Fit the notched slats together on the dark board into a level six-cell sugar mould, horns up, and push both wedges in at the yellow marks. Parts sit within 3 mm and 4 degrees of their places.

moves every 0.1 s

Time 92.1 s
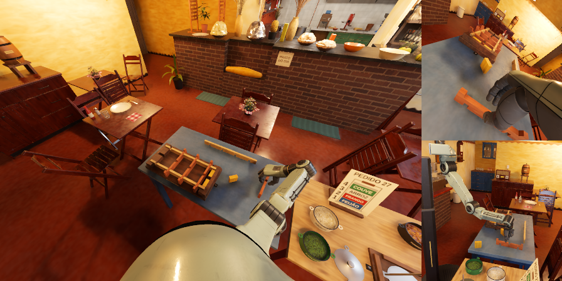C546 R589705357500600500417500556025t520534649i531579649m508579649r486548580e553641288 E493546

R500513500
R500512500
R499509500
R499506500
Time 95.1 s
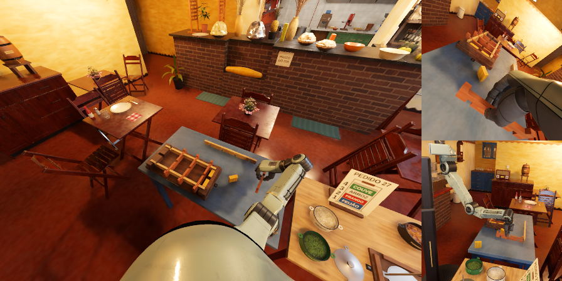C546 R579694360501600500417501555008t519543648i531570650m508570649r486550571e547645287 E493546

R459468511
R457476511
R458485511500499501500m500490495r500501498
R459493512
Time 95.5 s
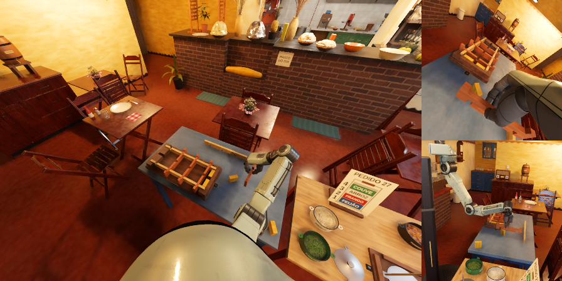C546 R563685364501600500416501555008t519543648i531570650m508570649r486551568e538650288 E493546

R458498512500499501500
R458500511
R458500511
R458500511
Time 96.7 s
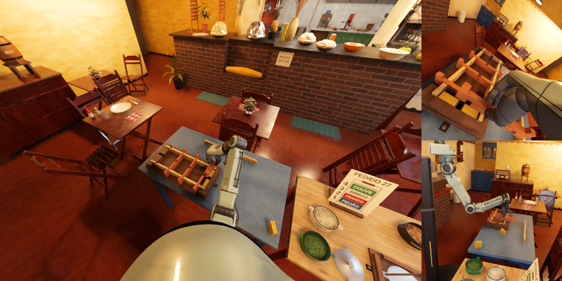C546 R504685380500600499415501552008t519542648i531569650m509570649r486551567e513656290 E493546

R458499511
R458499511501499500500
R459500511
R459499511
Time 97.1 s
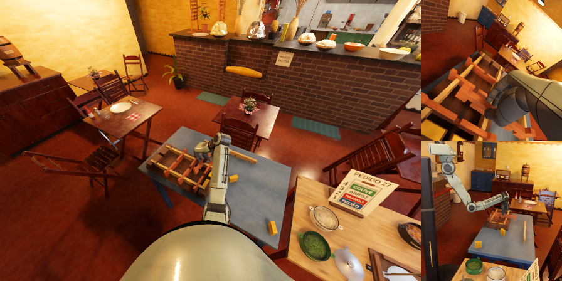C546 R485685385501600499414501551008t519542648i531569650m509570649r486551567e506655293 E493546

R458499511
R458500511501499501500
R459500511
R459499511
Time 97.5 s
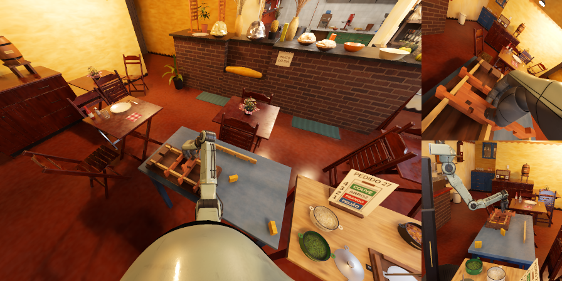C546 R466685390500600500414501550008t519542648i531569650m509570649r486551567e499653297 E493546

R458499511500499500500
R458499511
R459499511
R459499511501499501500
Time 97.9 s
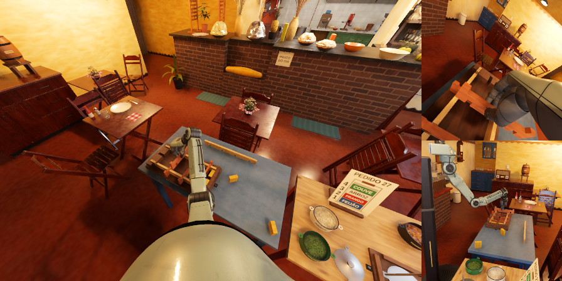C546 R448685395501600499413501549008t519542648i531569650m509570649r486551567e491649302 E493546

R459499511t503521493m499489495r500501500
R459499511
R459500511
R458500511501499500500
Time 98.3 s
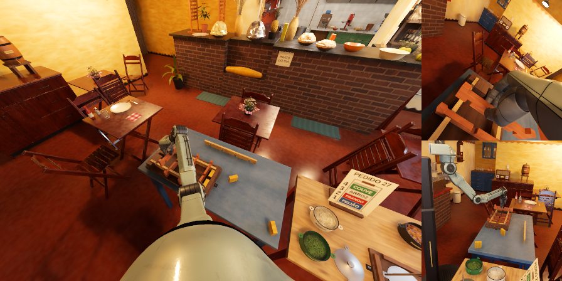C546 R431685399500600499413501549008t520542648i531570650m509570649r486552567e482643308 E493546

R459501511
R464505510
R470510508501500501500
R480513506
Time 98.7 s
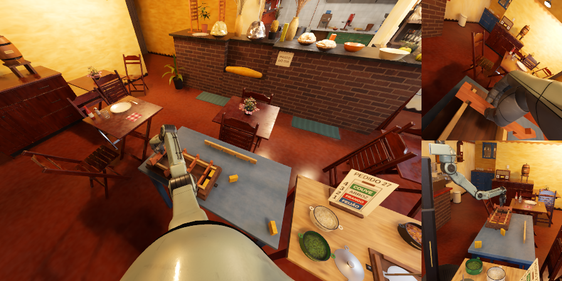C546 R413688404500600499412501548008t520542648i531570650m509570649r486552567e474635313 E493546

R491513503
R498509501
R500504500
hold
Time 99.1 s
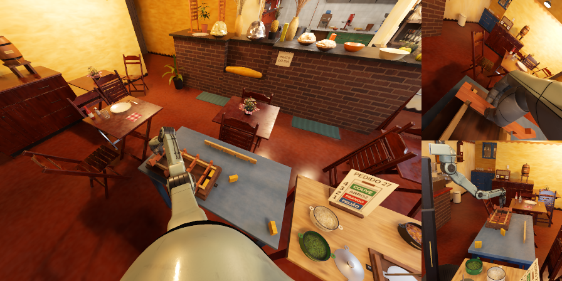C546 R412692404500600500412500548008t520542648i531570650m509570649r486552567e472633314 E493546

hold
hold
R501502500503500501500
R501505499505501502500
R501508499503501502500
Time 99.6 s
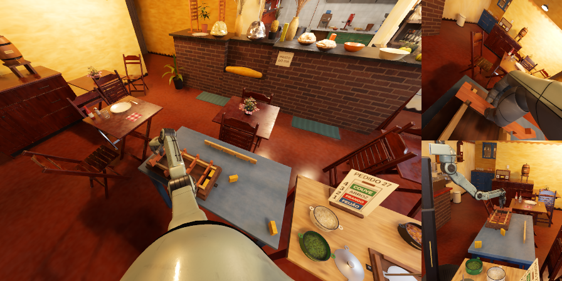C546 R412693404499600503412498548008t520542648i531570650m509570649r486552567e473636312 E493546

R500508500
R500510500
R500511500
R500511500
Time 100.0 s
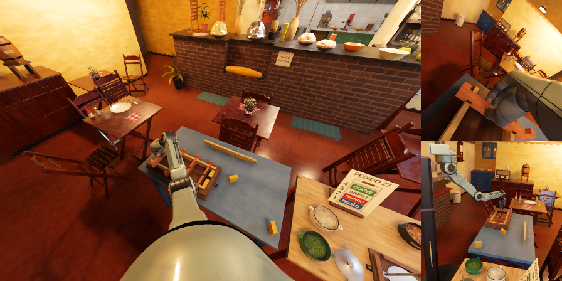C546 R412697404498600504413496549008t520542648i531570650m509570649r486552567e473637311 E493546

R500509500
R500506500
R500504500
hold
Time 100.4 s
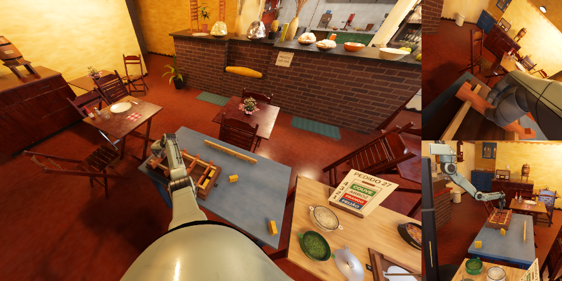C546 R412700405498600504413496549008t520542648i531570650m509570649r486552567e473636312 E493546

hold
hold
R500502499t501511497i499494498m499494497
R499505499499501499500t501500500i500499500m500499500
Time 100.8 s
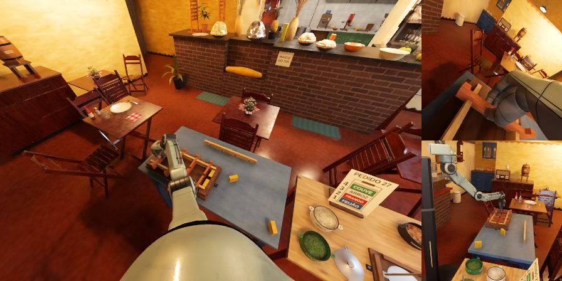C546 R412701404498600504413496549008t520542648i531570650m509570649r486552567e473637312 E493546

R499505499t500501500
R500503500i500499500m500499500
hold
R501501500
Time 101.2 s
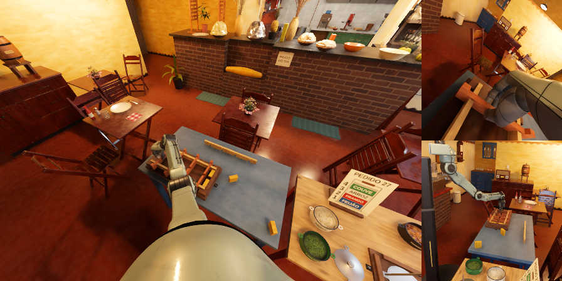C546 R412703404498600504413497549011t520540649i531570650m509571650r486552567e473636312 E493546

hold
Rt500504499
Rm500498499
Rt500505499i499498499
Rt500503499i499500499m500499499
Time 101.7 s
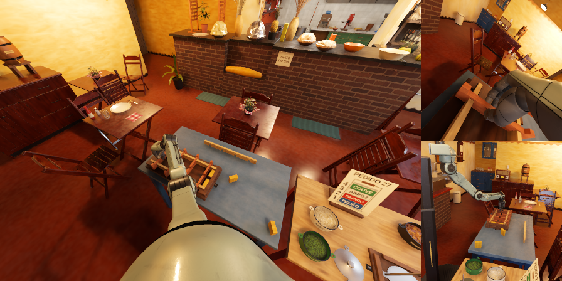C546 R412703404498600504413497549011t520541649i531570650m509571650r486552567e473636312 E493546

Rt500499499i499504499m500503499
R500500500t500497498i500507499m500506499r500498504
R500499500t500496499i500507500m500507500r500499506
R500498500t500496500m500504500r500499506
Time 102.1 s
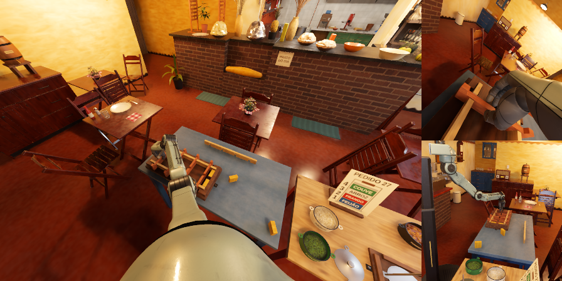C546 R412703404499600504413497549020t519538648i530577649m509577649r486551572e473636312 E493546

R500495500i500501501m500501501r500499507
R500490500t500499501
R504481501500501500500r500498505
R511474502500504501500i500499500
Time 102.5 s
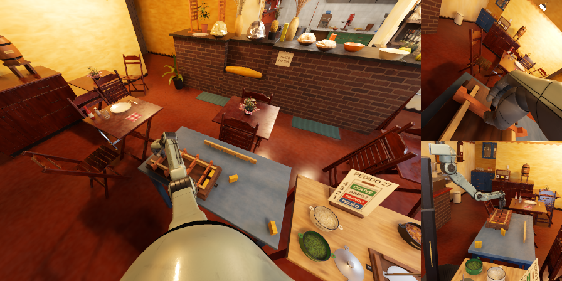C546 R413696405498600504414497551022t519536649i530577650m509577650r486549578e473637311 E493546

R524479504498508501500r500499502
R536488507497512501500
R545495510497516502500
R550499511496518502500
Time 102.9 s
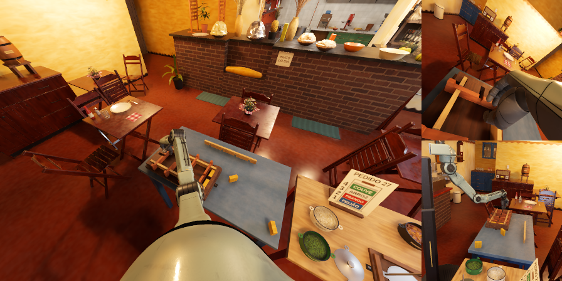C546 R430692408496600501426497568022t519536649i530577650m509577650r486548580e480642309 E493546

R551501510496518502500
R551500510497518503500
R552500510498518503500
R551500511498517502500
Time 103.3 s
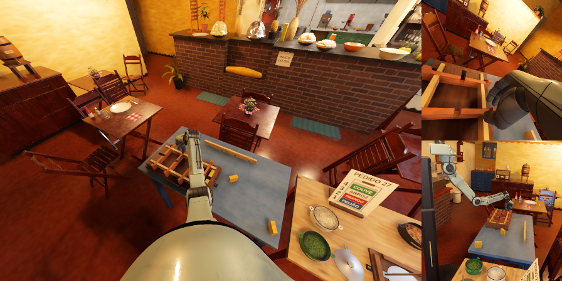C546 R453691412491600498448497585022t519536649i530577650m509577650r486548580e490646306 E493546

R551501510497517502500
R552500510498518503500
R551500510499518503500
R551500509499518503500
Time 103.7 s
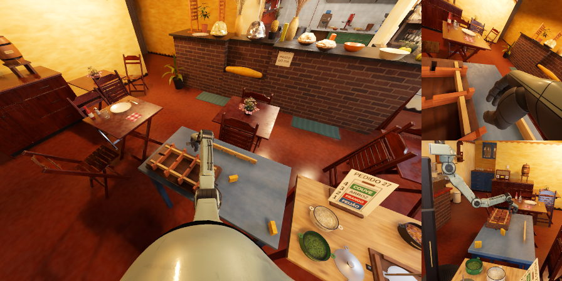C546 R473692416486599498470498595022t519536649i530577650m509577650r486548580e498647305 E493546

R552500509499518503500
R551500510499518503500
R551500510499518503500
R551500509499518504500
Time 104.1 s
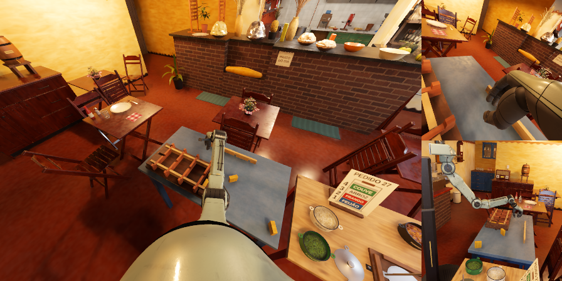C546 R496692421480598501498499600022t519536649i530577650m509577650r486548580e505647305 E493546

R551500509500518504500
R551500509501517503500
R551502509501517503500
R550505509500518503500
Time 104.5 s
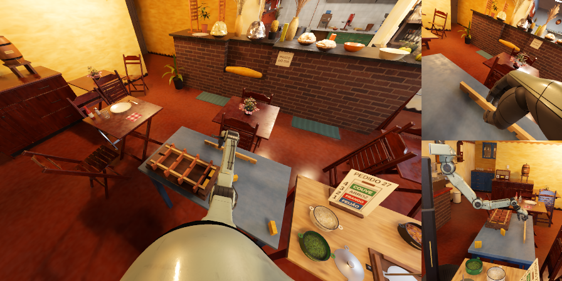C546 R519692425474596507525499597022t519536649i530577650m509577650r486548580e513645307 E493546

R547513508501517503500
R541520507502515502500
R528523504501510501500
R515519503500505500500
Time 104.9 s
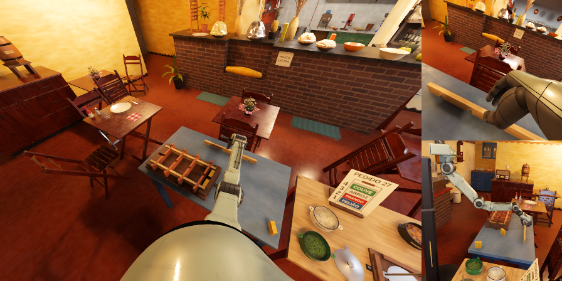C546 R537701429472595514546501589022t519536649i530577650m509577650r486548580e519642309 E493546

R506512502500503499500
R501506500
R499503499
R499501500501500500500
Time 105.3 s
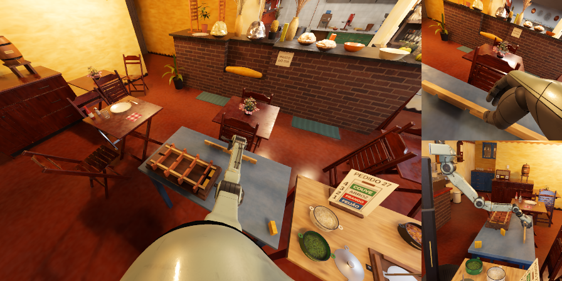C546 R538703429473595514548500588022t519536649i530577650m509577650r486548580e520641310 E493546

hold
hold
R499503500t500498500i500502500m499501500
R499506500
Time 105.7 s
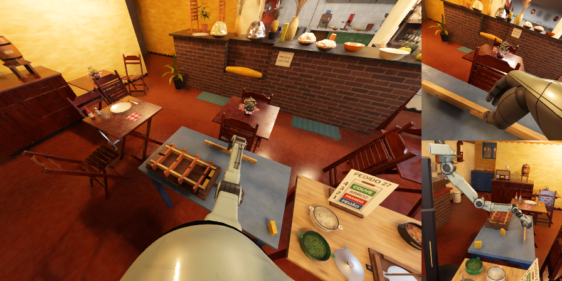C546 R538704429473595515548500588023t519535649i530578650m508578650r486548580e519641309 E493546

R499510500t500498500
R500513500m500501500
R500514500
R500512500
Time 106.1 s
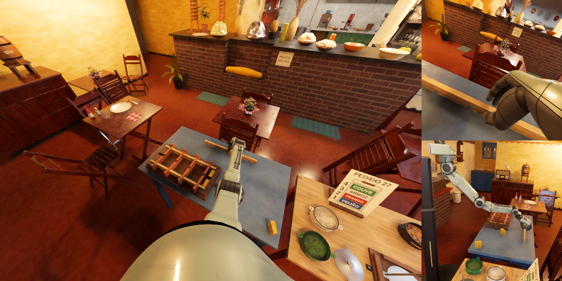C546 R538710429473595515548500588025t519534649i530579650m508579650r486548580e520640310 E493546

R500508500
R500505500
hold
hold
hold
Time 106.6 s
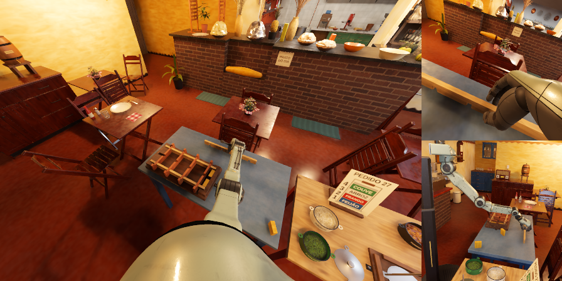C546 R538712429473595515548500588025t519534649i530579650m508579650r486548580e520640311 E493546

R500500500499500500500
hold
R500500500
hold
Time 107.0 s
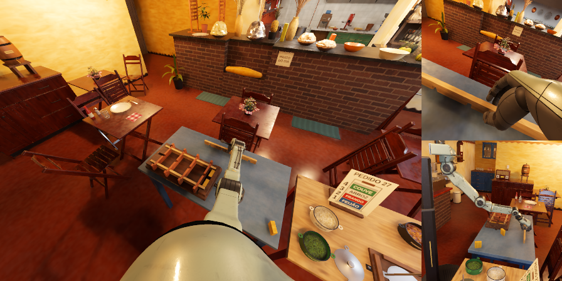C546 R538712429473595514548500588025t519534649i530579650m508579650r486548580e520639311 E493546

hold
Rt500503500i500497500m500496500
Rt500505500i500495500m500495500
Rm500495500
Rt500504500i500495500m500495500
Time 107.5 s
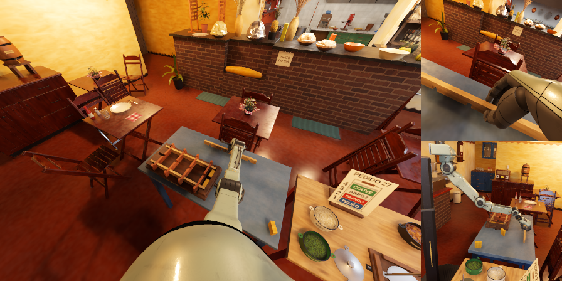C546 R538712429473595514548500588017t519538649i530575650m508574650r486548580e520639311 E493546

Rt500504500i500495500m500495500
Rt500504500i500495500m500495500
Rt500504500i500494500m500499500
Rt501505499i500498499m500497499
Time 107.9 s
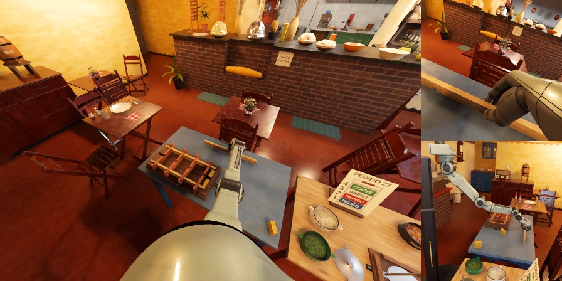C546 R538712429473595514548500588011t519540649i531570651m508571651r486548580e520639311 E493546

Rt501514495i499494497m500494496r500501497
Rt502522492i498490496m499489495r500500496
R499498500t502523491i498489496m499489495
R500494500i498488496m499488495r500500497
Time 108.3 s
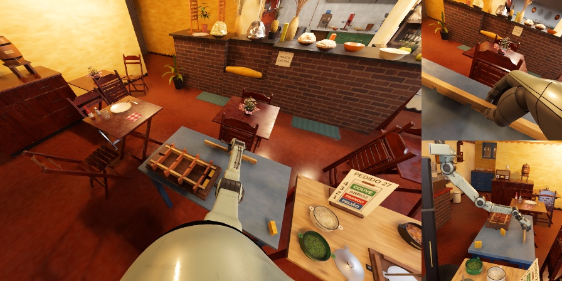C546 R538712429473595514548501588008t519542648i531570650m508570650r486548576e520639311 E493546

R498486499r500500497
R495476497r500500497
R488469494t503522492r500501497
R479468490r500501497
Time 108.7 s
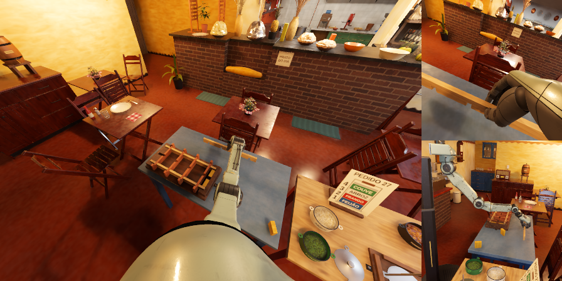C546 R535703427473595515548500588008t519542648i531570650m508570650r486549573e517643307 E493546

R471468488
R465468485r500501497
R461469482
R459477481500499501500
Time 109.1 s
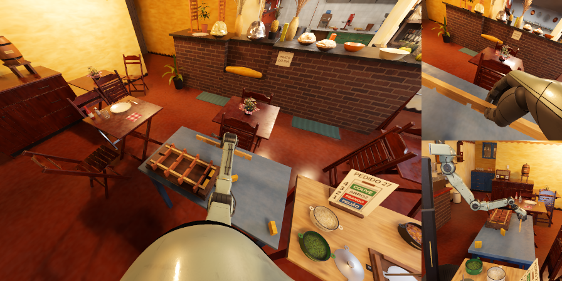C546 R523690422473595515548500588008t519542648i531570650m508570650r486550569e510650300 E493546

R459486482r500501498
R459494482
R460498482
R460500482
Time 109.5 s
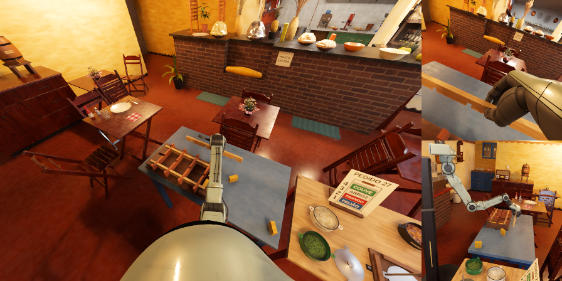C546 R503685413473595515548500588008t519542648i531570650m508570650r486551567e503656292 E493546

R460500481
R460500481
R460499482500500501500
R460500482
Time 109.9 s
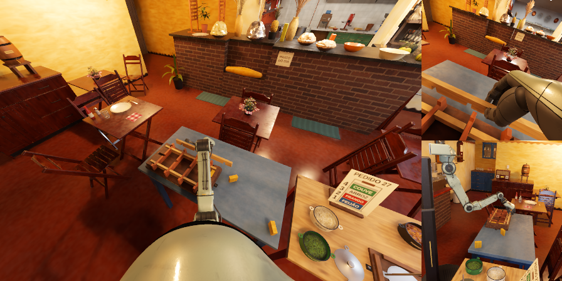C546 R485685404472595516548500588008t520542648i531570650m508570650r486551567e497659285 E493546

R460500482
R461499482
R462499482
R465501483
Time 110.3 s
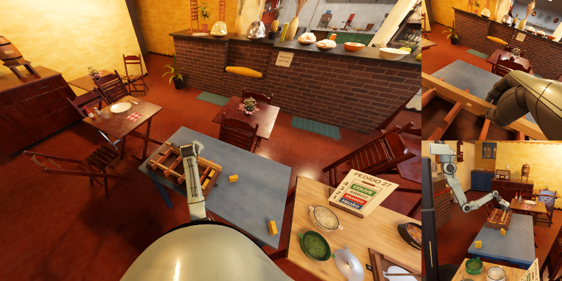C546 R467685396472595516548500588008t520542648i531570650m508570650r486551567e491661280 E493546

R469501486500499501500
R475504489
R481507491
R487509494
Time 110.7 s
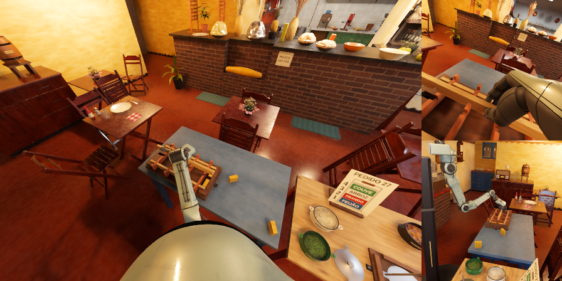C546 R456687391472595516547500588008t520542648i531570650m508570650r486551567e488662276 E493546

R492509496
R496508498
R499507499
R501505500
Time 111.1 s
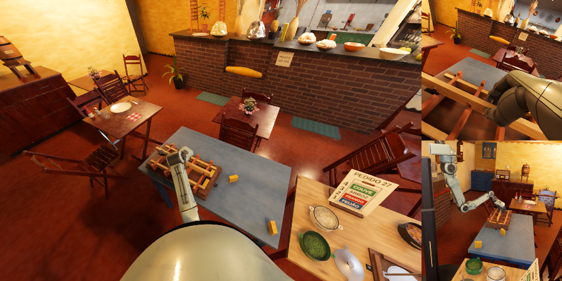C546 R453691390471595515547500588008t520542648i531570650m508570650r486551567e488663275 E493546

R501503500
R500502500
hold
hold
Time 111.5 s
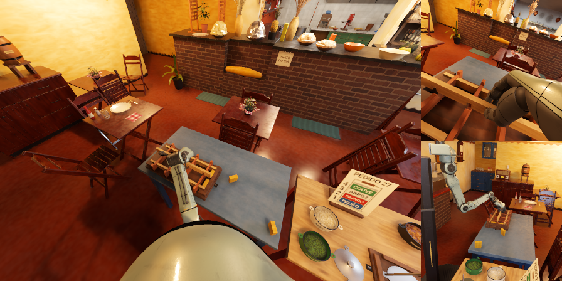C546 R453692390471595515547500588008t520542648i531570650m508570650r486551567e488663275 E493546

R500502500501501499500
R499505500503501498500
R498507500
R499506500
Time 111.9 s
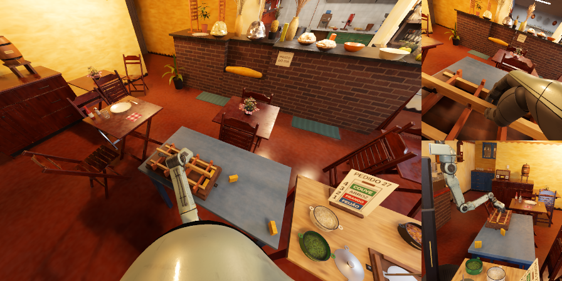C546 R453694390473595518548497588008t520542648i531570650m508570650r486551567e488663273 E493546

R500504500
R500502500
hold
hold
R500500499
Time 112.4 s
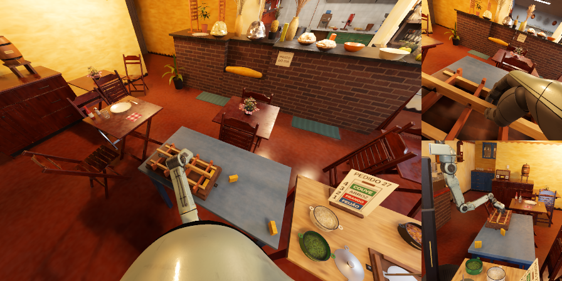C546 R453696390473595518548497588008t520542648i531570650m508570650r486551567e488663273 E493546

R500501500
R500504500
R500505500
R501505499
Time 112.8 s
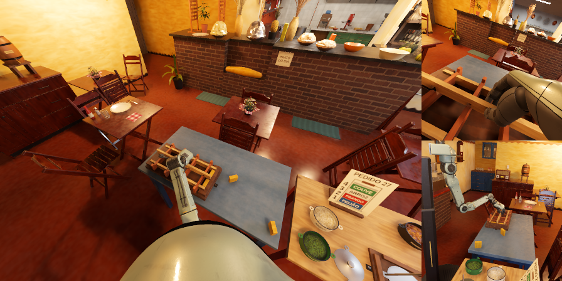C546 R453697390473595518548497588008t520542648i531570650m508570650r486551567e488663273 E493546

R501504499
R501506499
R500507500
R500507500499500499500
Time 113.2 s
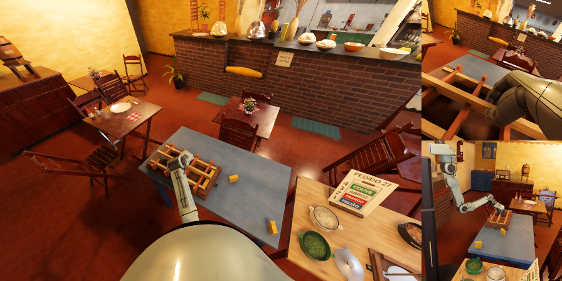C546 R453700390473595518548497588008t520542648i531570650m508570650r486551567e488664272 E493546

R499504500i498487495
R500502500
hold
hold
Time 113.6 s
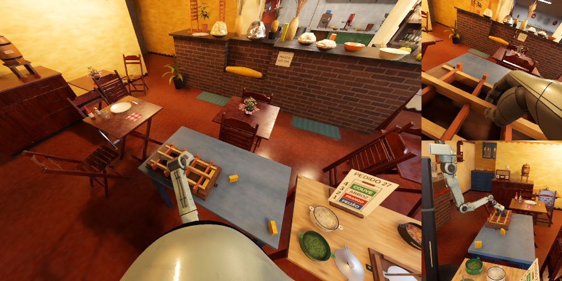C546 R453702390474595517548497588008t520542648i531569650m508570650r486551567e488664272 E493546

hold
R499503500t501511497i498494498m500494498
R499505500500501499500t500501500i500499500m500499500
R500506500t500501500i501500500m500499500
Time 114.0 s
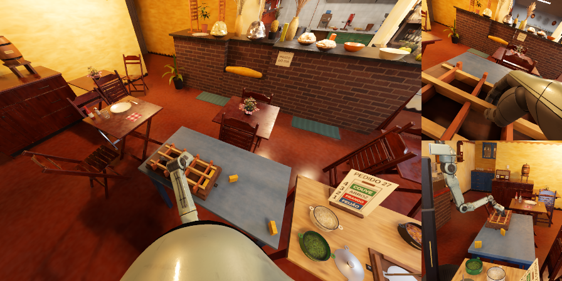C546 R453703390475595517549497587010t519541649i531570650m508570651r486551567e488664272 E493546

R500506501t500501500i500499500m500499500
R500506500m500499499
R500504500
hold
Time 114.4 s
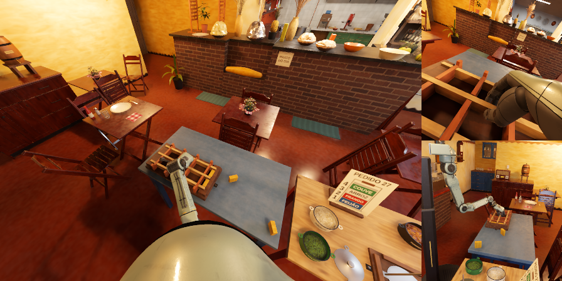C546 R453705390475595517549497587011t519540649i531570650m508570650r486551567e488664273 E493546

Rt501503498
Rt501504498i500499499
hold
Rt500502499i500501499m499501499
R500499500t500498499i500506499m499506499r500500501
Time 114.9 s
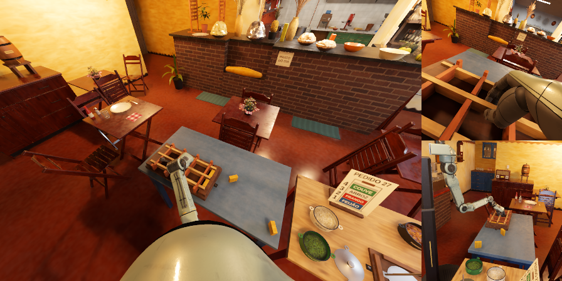C546 R453706390475595517549497587012t520540648i531571650m508571650r486551567e488664272 E493546

R500498500t500496500i500507500m499507500r500498506
Rt500495500m500506500
R501498500t500497501i500502501m501502501r500499506
R501495500r500499507
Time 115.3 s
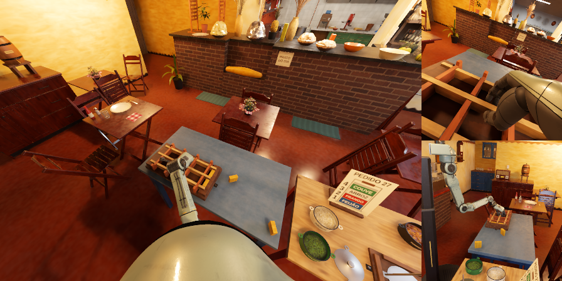C546 R453705390475595517549497587022t519536648i531578650m508578650r486549573e488664272 E493546

R500491499m501499500r500499506
R502482499m500499500
R506475497500501500500r500500502
R516477492499504499500
